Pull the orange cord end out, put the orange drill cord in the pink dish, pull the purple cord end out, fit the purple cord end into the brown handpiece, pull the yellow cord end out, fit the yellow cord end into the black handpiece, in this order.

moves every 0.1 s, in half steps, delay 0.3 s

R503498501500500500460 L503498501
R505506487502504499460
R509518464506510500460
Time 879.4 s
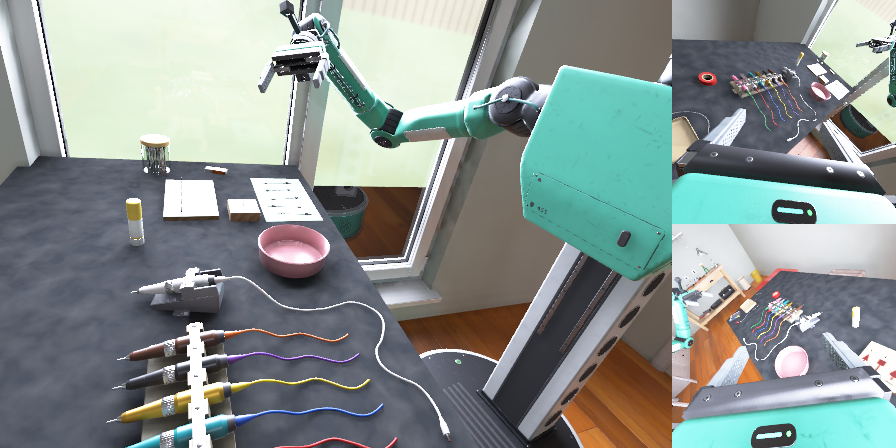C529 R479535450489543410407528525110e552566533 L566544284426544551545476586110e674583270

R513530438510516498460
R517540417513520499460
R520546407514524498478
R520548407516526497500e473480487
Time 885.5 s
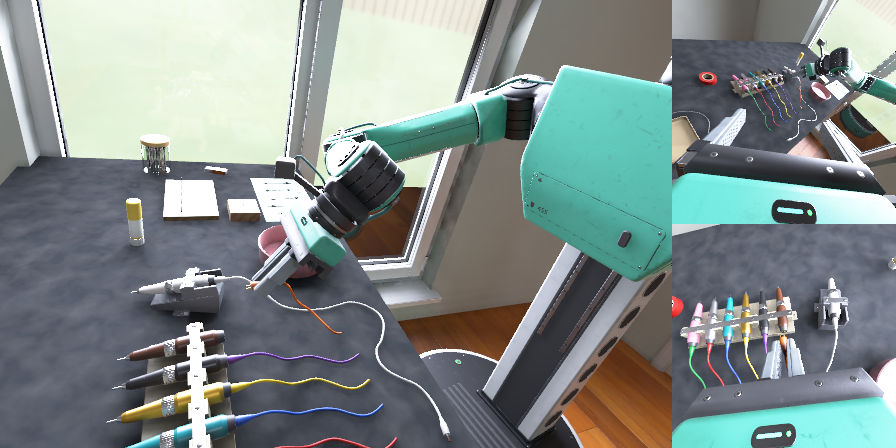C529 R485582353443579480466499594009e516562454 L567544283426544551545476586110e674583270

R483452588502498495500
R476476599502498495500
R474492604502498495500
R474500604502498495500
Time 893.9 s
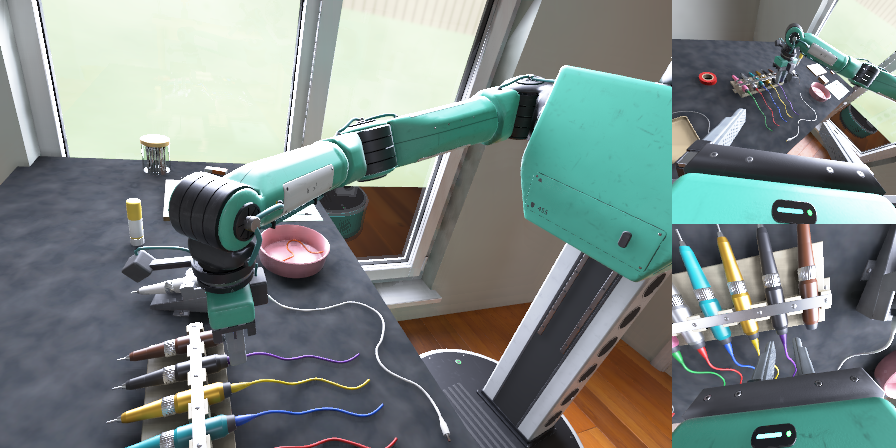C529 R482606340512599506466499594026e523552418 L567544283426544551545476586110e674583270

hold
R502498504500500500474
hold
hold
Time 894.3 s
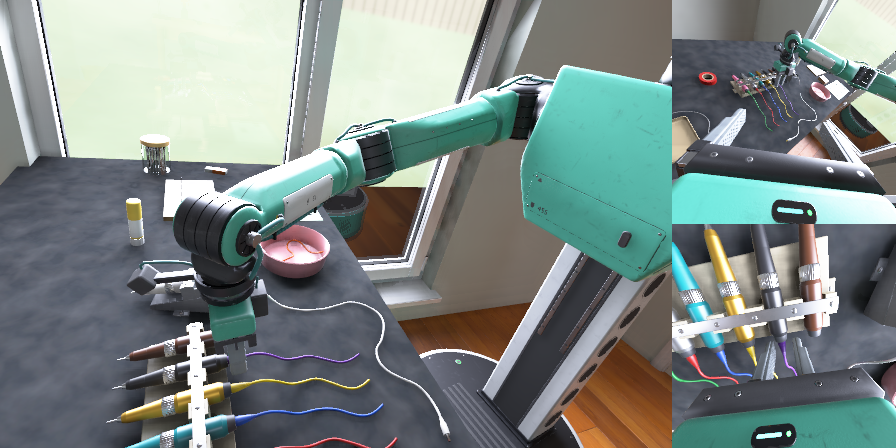C529 R482609340512599505466499594026e523553418 L567544283426544551545476586110e674583270

hold
R500498504
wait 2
R508498508
R513496510
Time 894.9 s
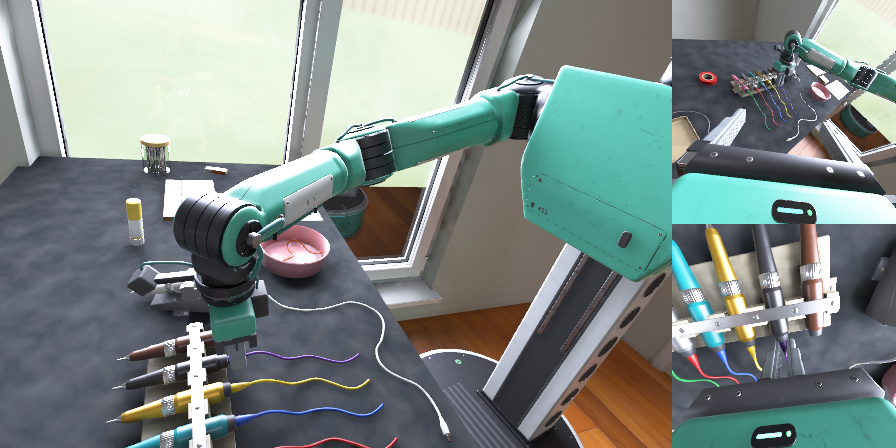C529 R482609340512599505466500594009e523553418 L567544283426544551545476586110e674583270

R521494513
R525494518
R518494527
R506496534
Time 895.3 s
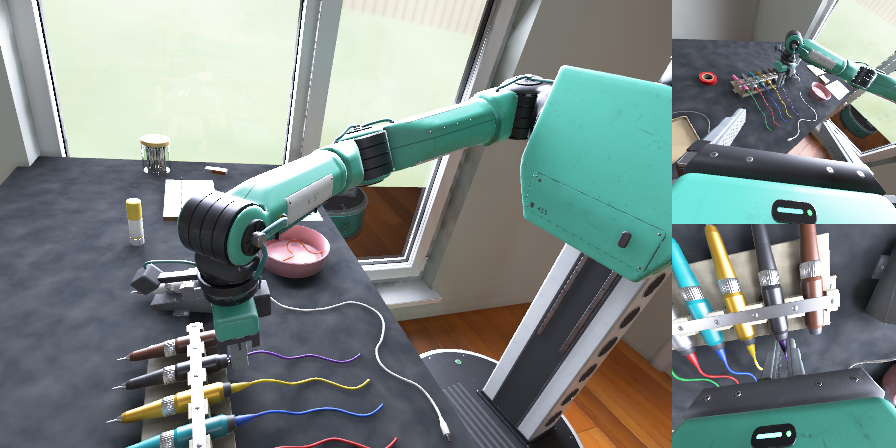C529 R484609340512599505466500594009e522554420 L566544283426544551545476586110e674583270

R496498543
R490498548
R488498538
R490498522
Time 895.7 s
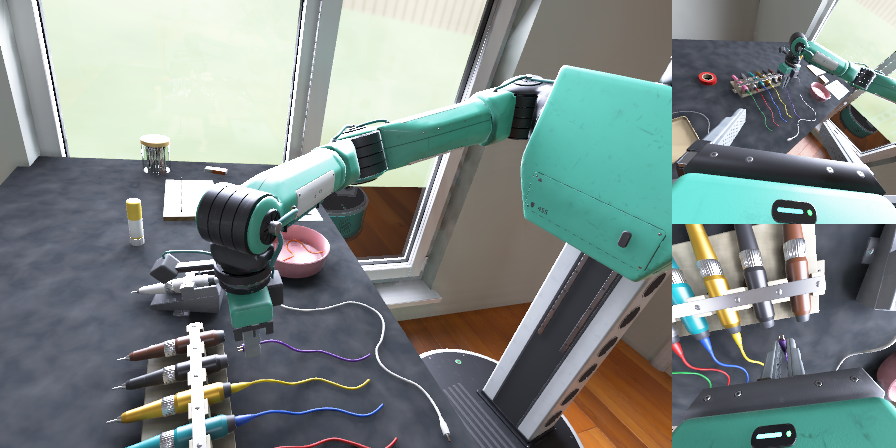C529 R486608346512599505466499594009e520556426 L567544283426544551545476586110e674583270

R490498508
R492498501
R496498500
hold
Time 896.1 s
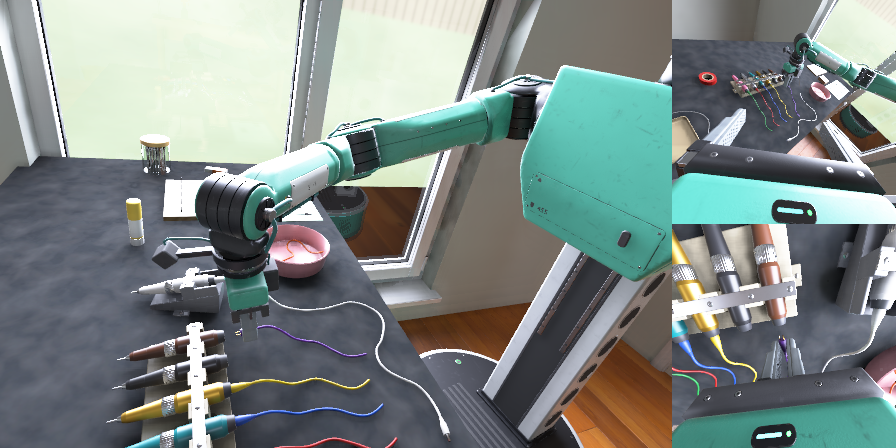C529 R483609352512599505466499594009e518557433 L567544283426544551545476586110e674583270

hold
R496500502
R491500499
R488500498
R491500499
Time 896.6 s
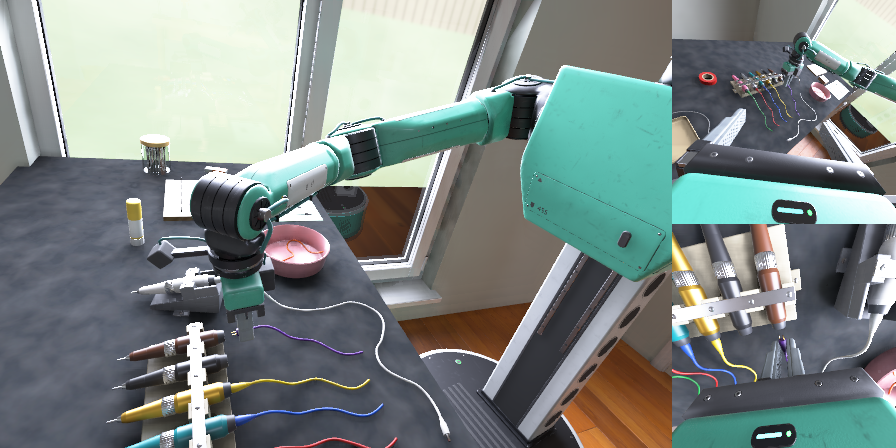C529 R482609352512599505466499594009e518556432 L566544283426544551545476586110e674583270

R492500501
R493498499
R491498499
R490500498
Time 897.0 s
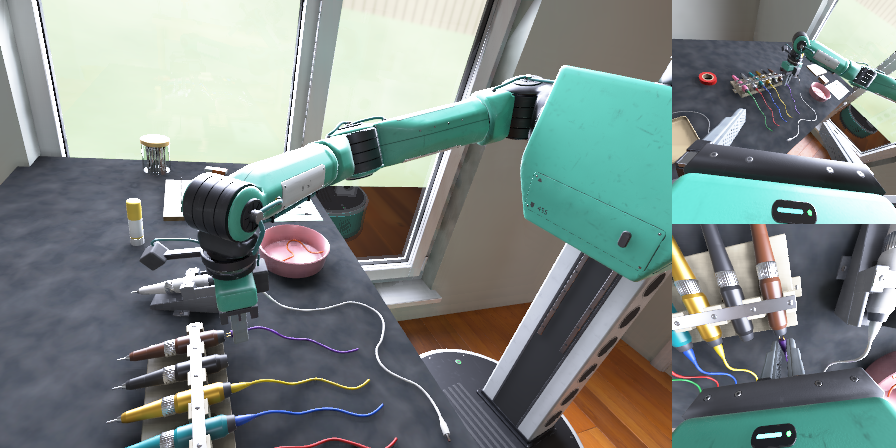C529 R480609351512599505466499594010e519556430 L567544283426544551545476586110e674583270

R491498499
hold
hold
hold
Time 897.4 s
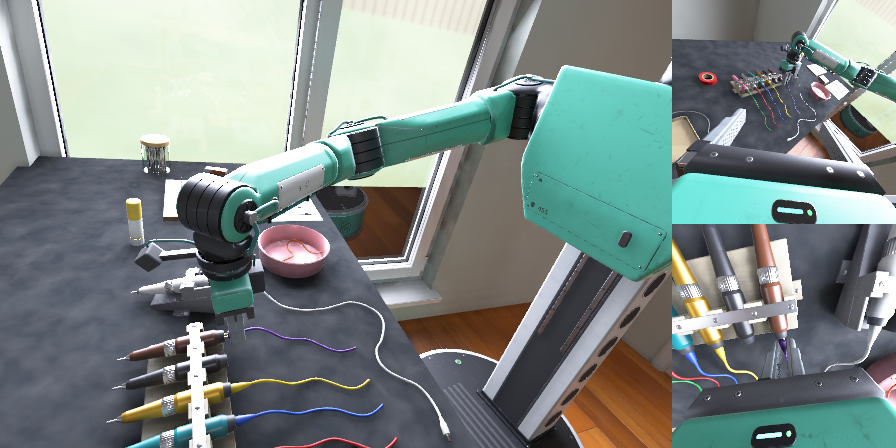C529 R479609351513599505466499594009e519555428 L567544283426544551545476586110e674583270

R489500500
R487500499
hold
hold
R492498501
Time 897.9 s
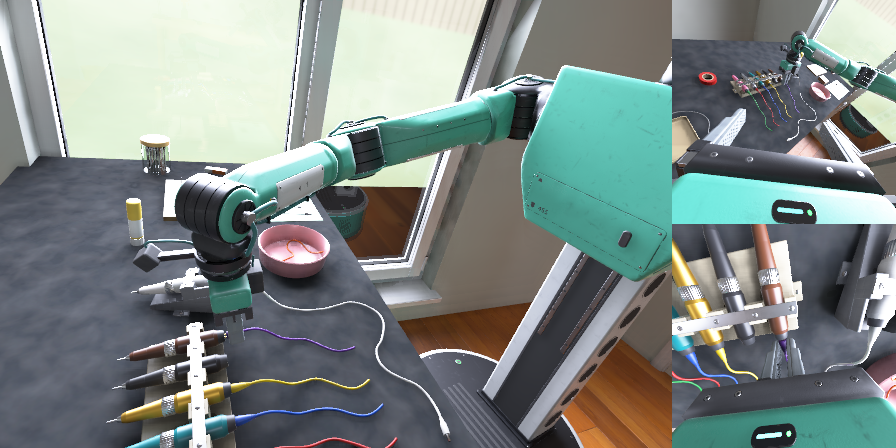C529 R479609350513599505466500594009e519554427 L567544283426544551545476586110e674583270

hold
hold
R497498503
R502498506
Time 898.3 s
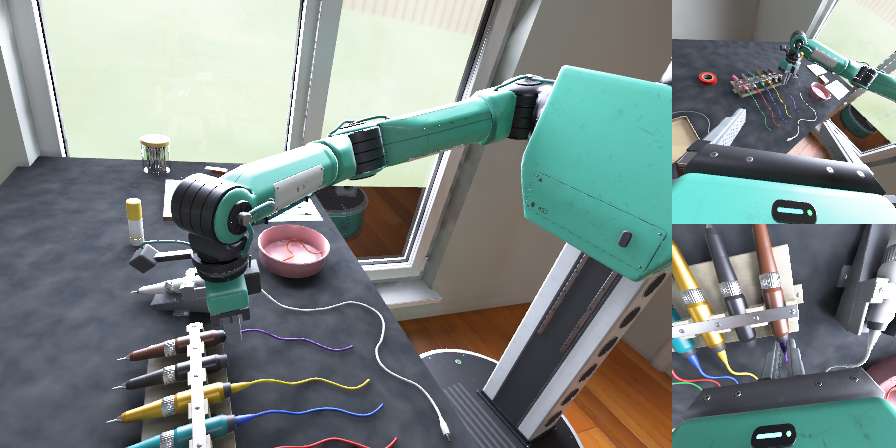C529 R478609350513599505466499594009e519554427 L567544283426544551545476586110e674583270

hold
hold
hold
R502496506500500500517
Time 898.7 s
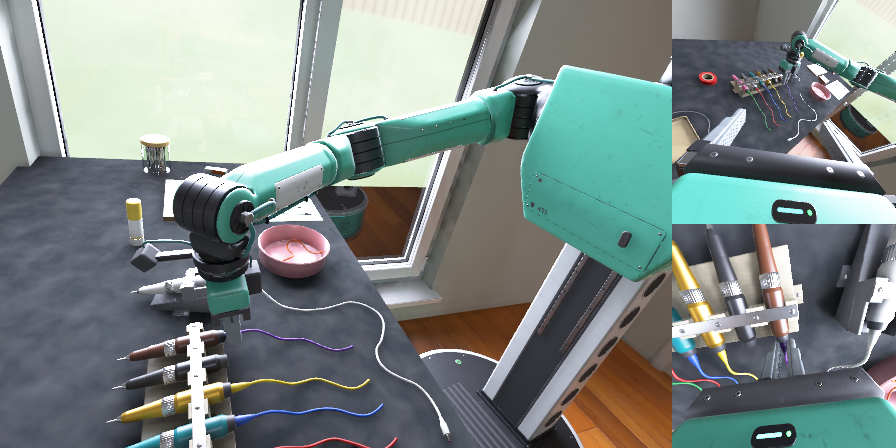C529 R478609350512599505466500594009e519555428 L566544283426544551545476586110e674583270

hold
hold
hold
R503486501
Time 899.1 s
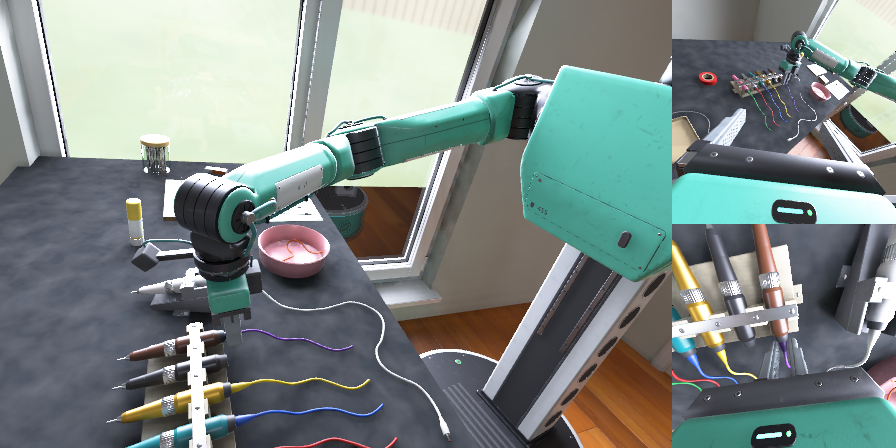C529 R479609351512599505466500594026e519555429 L567544283426544551545476586110e674583270

R508460503 L501498502
R514444487
R525448457
R534466427
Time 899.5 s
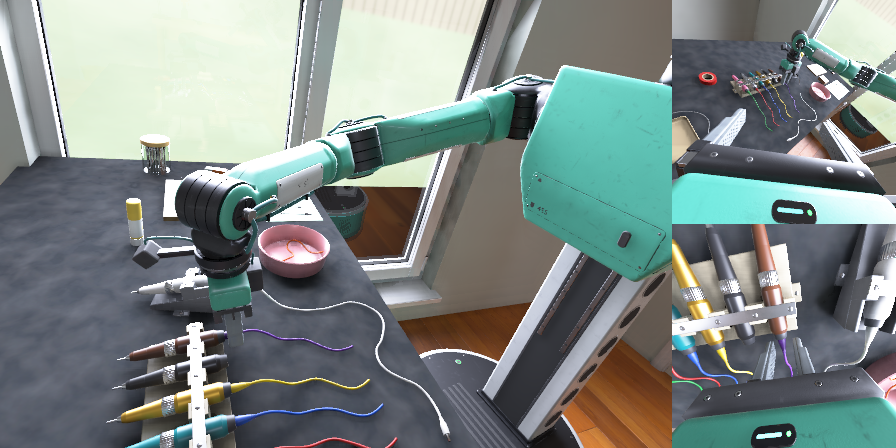C529 R479607351512599505466500594026e519555429 L566544283426544551545476586110e674583270

R537486408
R531514420
R520542448
R504554479
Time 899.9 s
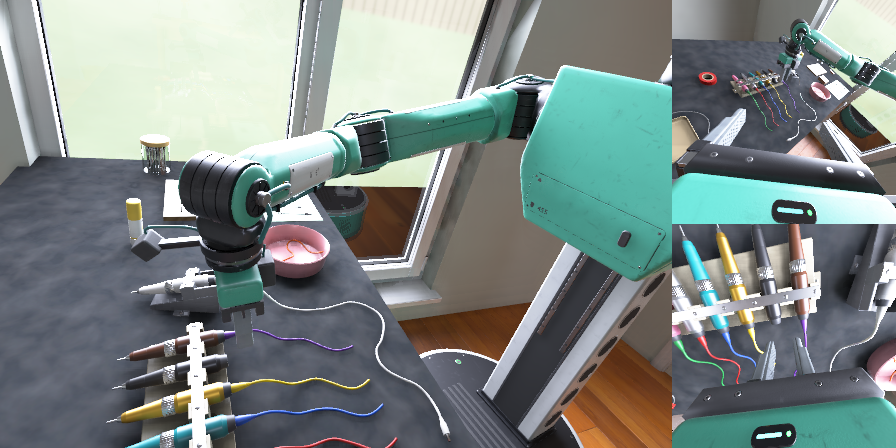C529 R485599337512599505466500594026e522548416 L567544283426544551545476586110e674583270

R495544493
R495524498
R498508501
R501500502500500500500
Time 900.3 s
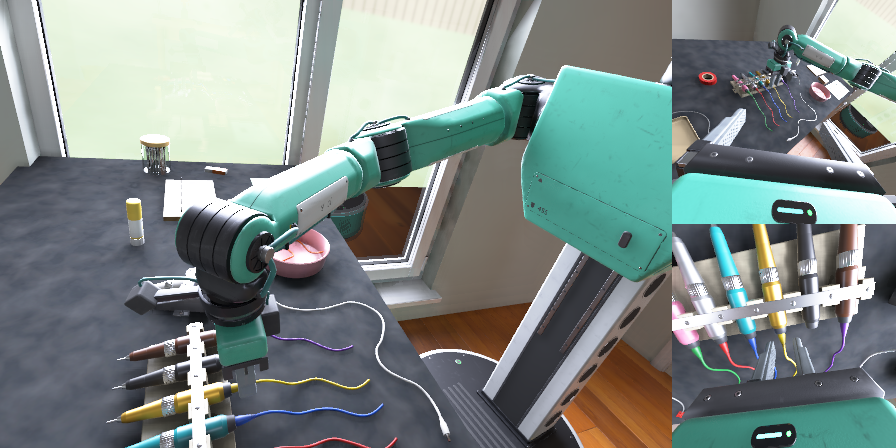C529 R487608329512599505466499594026e528548406 L566544283426544551545476586110e674582270

hold
R502498504500500500474
hold
hold
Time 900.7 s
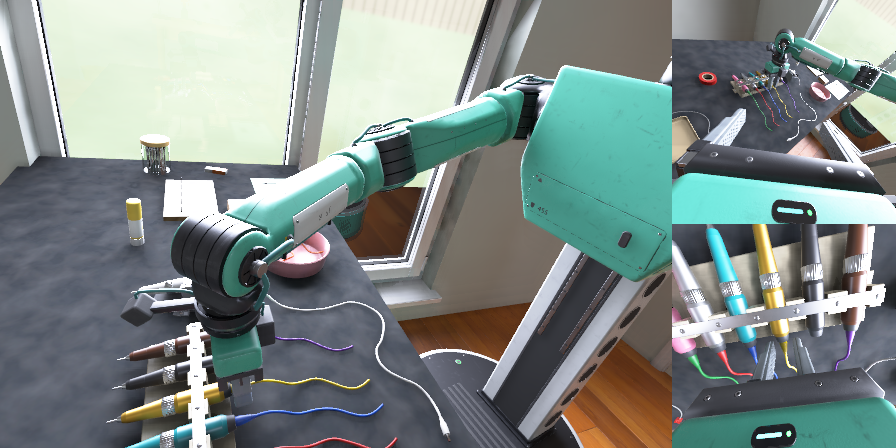C529 R486609329513599505466499594026e530548405 L567544283426544551545476586110e674583270

hold
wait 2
R509496505
R515496509
R524494511
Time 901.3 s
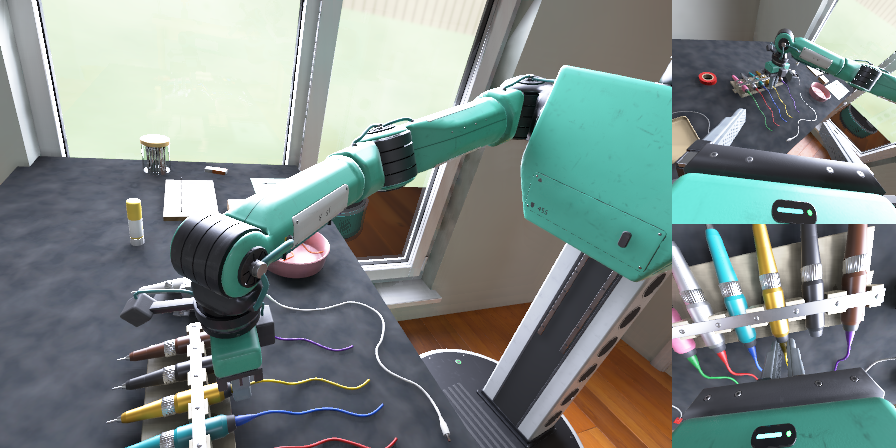C529 R486609329512599505466499594009e530548405 L567544283426544551545476586110e674583270

R526494515
R517494525e491524530
R506498539e484524539
R494498548e480516545
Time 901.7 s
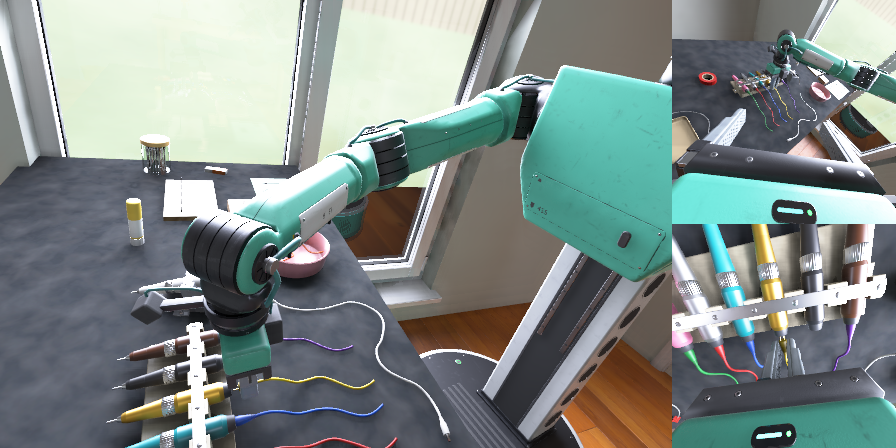C529 R489609330512599505466499594009e527551410 L567544283426544551545476586110e674583270

R487498551e481512543
R486498539
R488498523
R490498508
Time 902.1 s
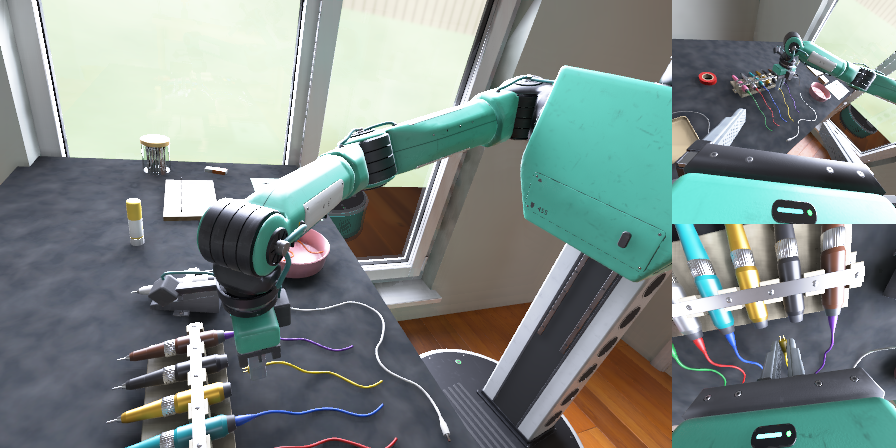C529 R489609337512599505466499594009e524555417 L566544283426544551545476586110e674583270

R492498501
hold
R499498503
hold
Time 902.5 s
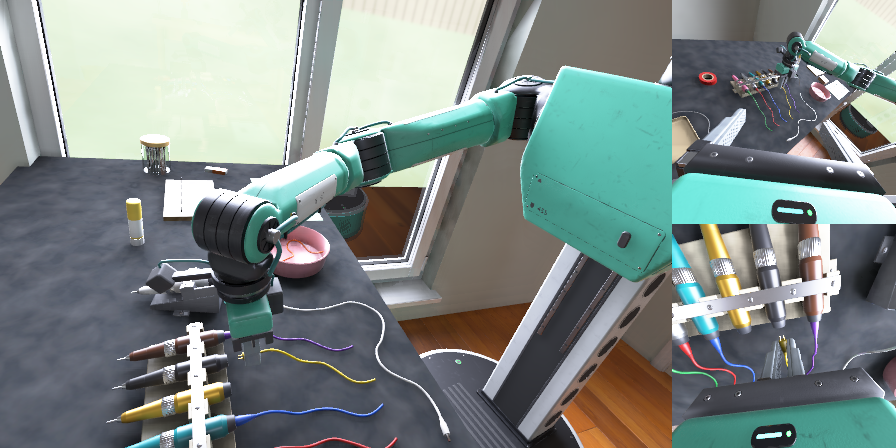C529 R486609341513599505466499594009e522555421 L567544283426544551545476586110e674583270

hold
R496498500
R490500498
R490500498
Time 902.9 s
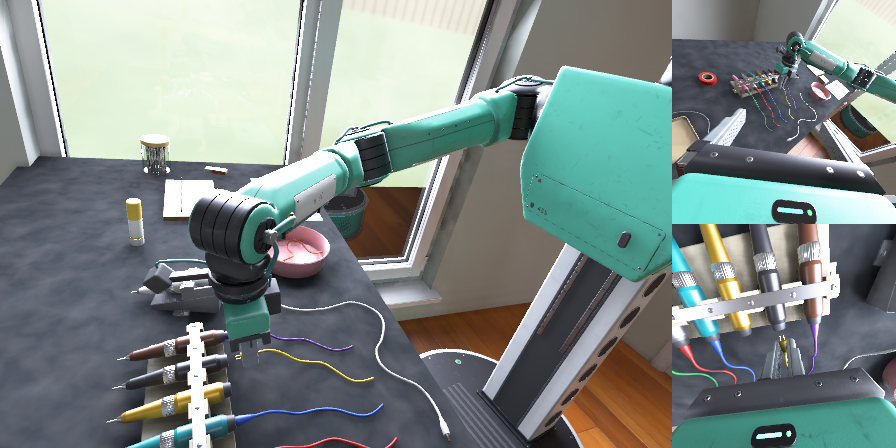C529 R486609341513599505466499594009e522555421 L566544283426544551545476586110e674583270

R492500497
R493498499
R493498499
R491498499
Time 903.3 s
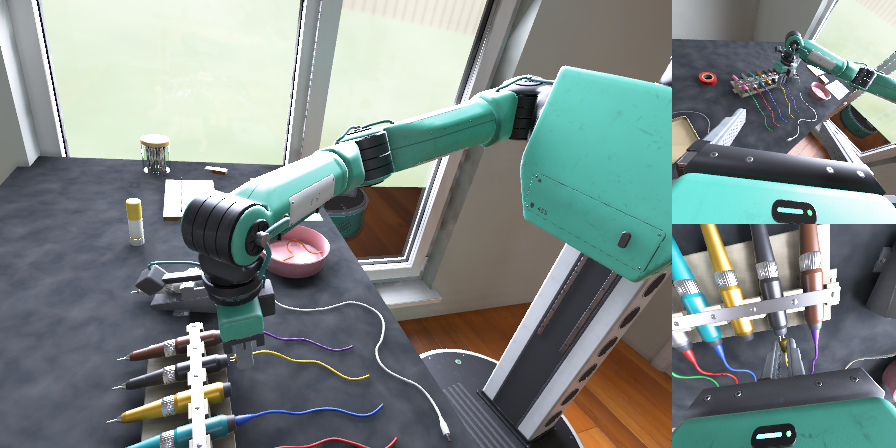C529 R484609340513599505466499594009e523554419 L567544283426544551545476586110e674583270

R489500500
hold
hold
R494498500
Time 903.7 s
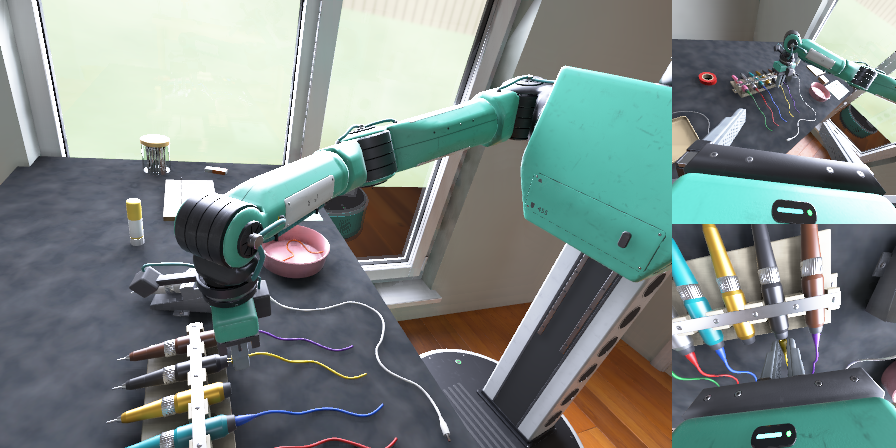C529 R483609340513599506466499594009e523553417 L567544283426544551545476586110e674583270

hold
R494498500
R489500500
R486500497
hold
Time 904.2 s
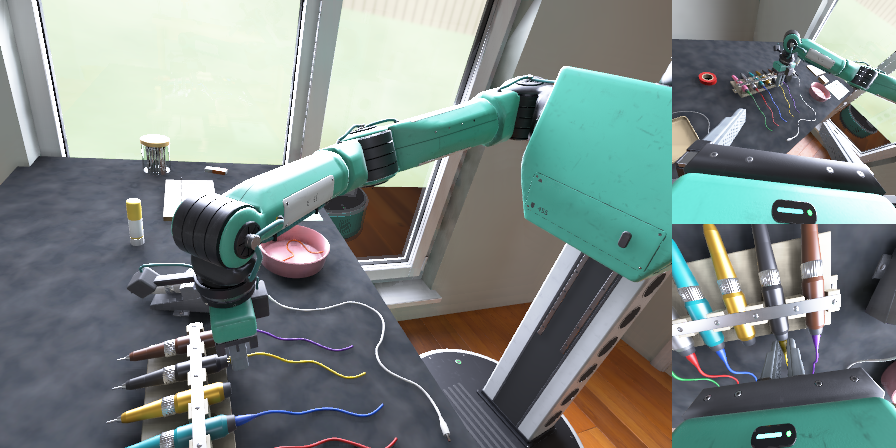C529 R483609340514599506466499594009e524553416 L567544283426544551545476586110e674583270

hold
hold
R496498502
R502498504
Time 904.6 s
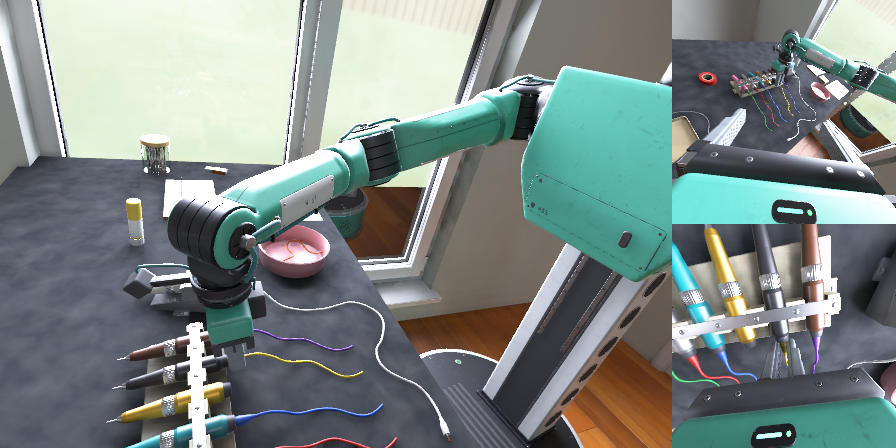C529 R482609339514599506466499594009e524552415 L567544283426544551545476586110e674583270

R504498505
hold
hold
R503498503500500500517
hold
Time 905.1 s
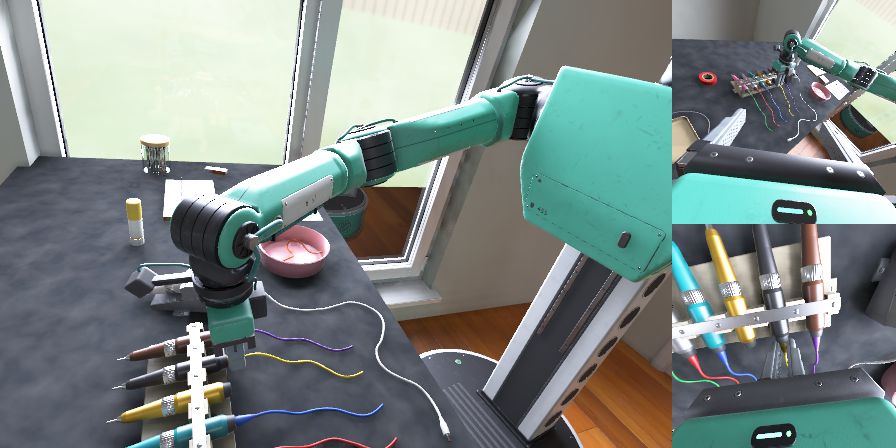C529 R482609339512599505466499594009e523553417 L566544283426544551545476586110e674583270

hold
hold
R502494504
R506474504
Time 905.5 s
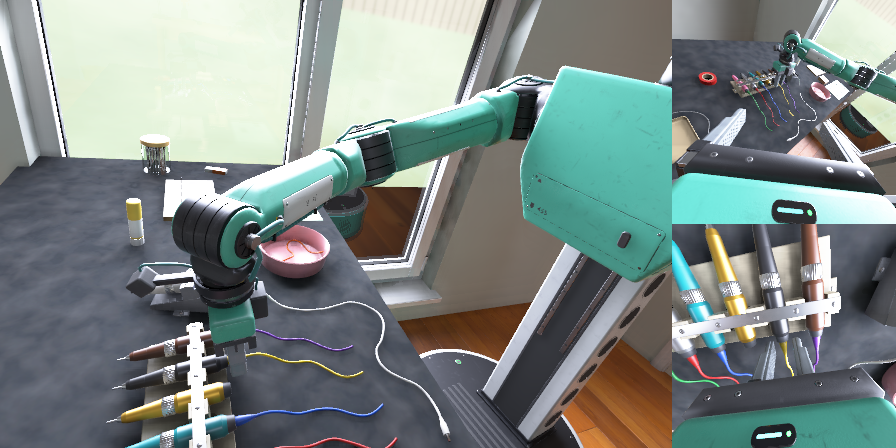C529 R482609340512599505466499594026e523553417 L567544283426544551545476586110e674583270

R511450506
R519426509
R528412514500500500540
R537406517500500500540
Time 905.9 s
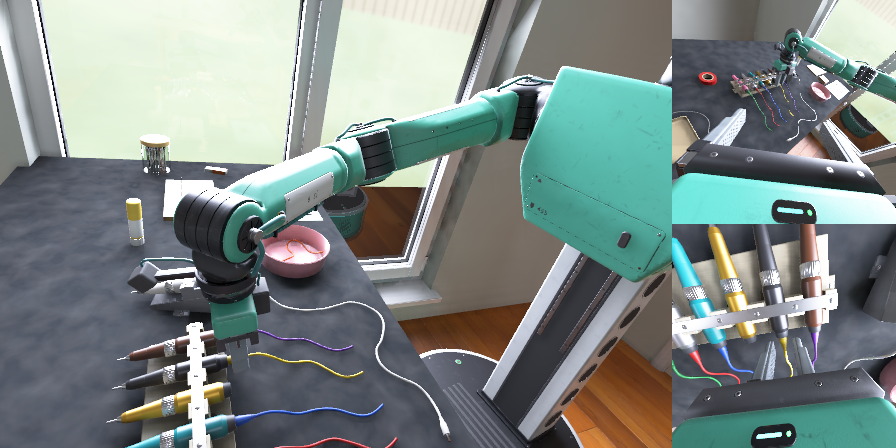C529 R483605340512599505466499594026e522551419 L566544283426544551545476586110e674583270

R543408521500500500540e478462531
R543420519e477448529
R536432518e480440524
R525452513e487454516
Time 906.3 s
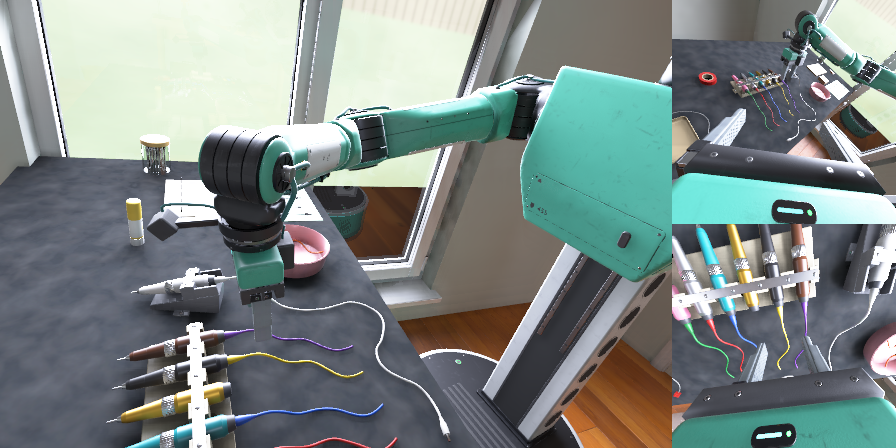C529 R489588342512599505466499594063e519548423 L567544283426544551545476586110e674583270

R517466510e493470509
hold
R503492503
hold
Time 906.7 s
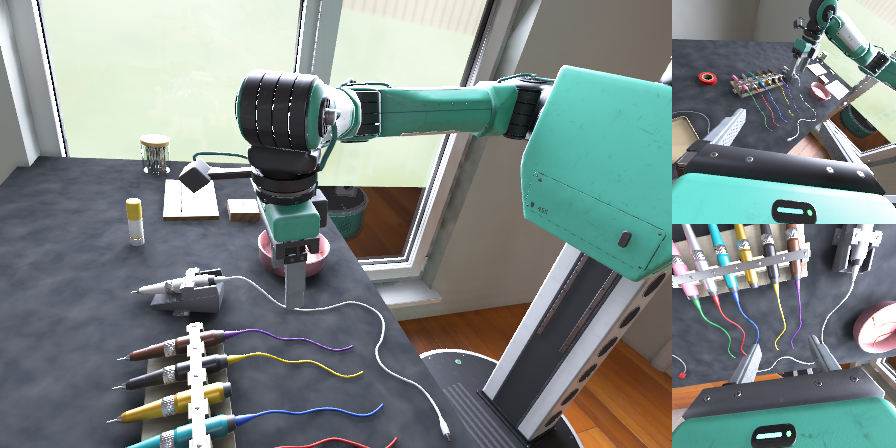C529 R496575345512599505466499594070e514536430 L567544283426544551545476586110e674583270

hold
hold
hold
R503500501
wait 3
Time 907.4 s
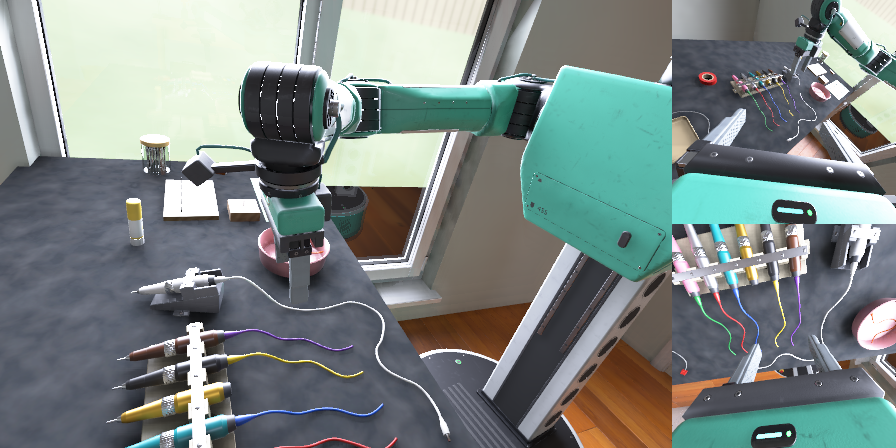C529 R496575345512599505466499594070e514536430 L567544283426544551545476586110e674583270

hold
hold
hold
hold
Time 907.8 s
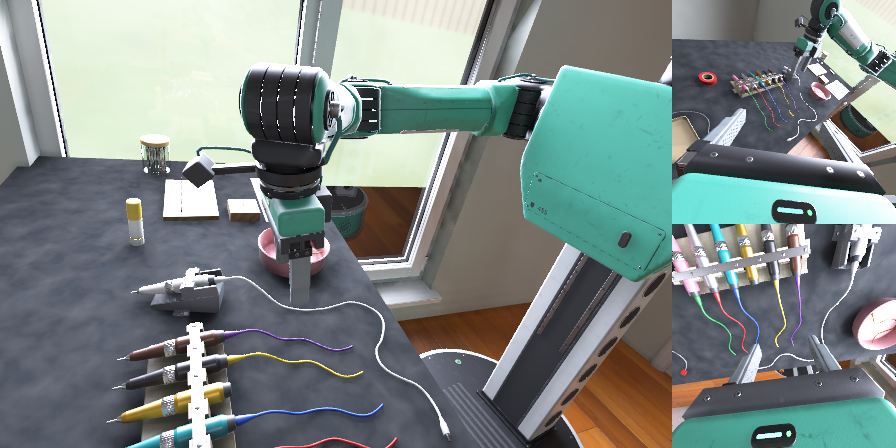C529 R496575344512599505466499594070e514536430 L567544283426544551545476586110e674583270

hold
hold
hold
hold
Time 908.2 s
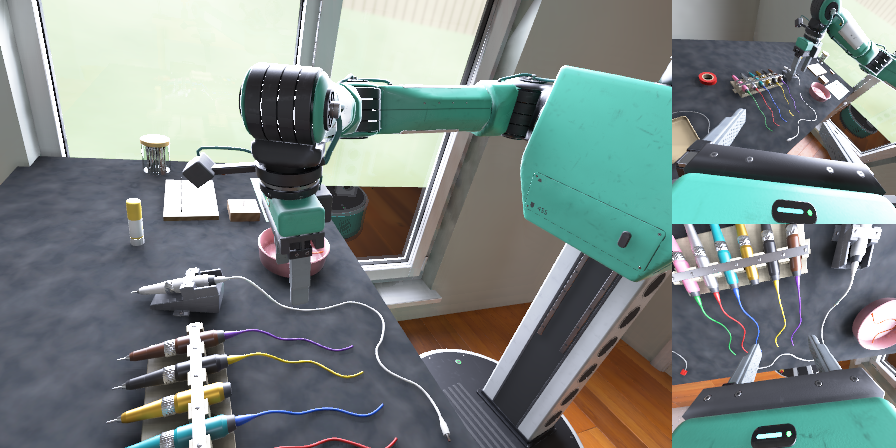C529 R496575344512599505466499594070e514536430 L567544283426544551545476586110e674583270

done
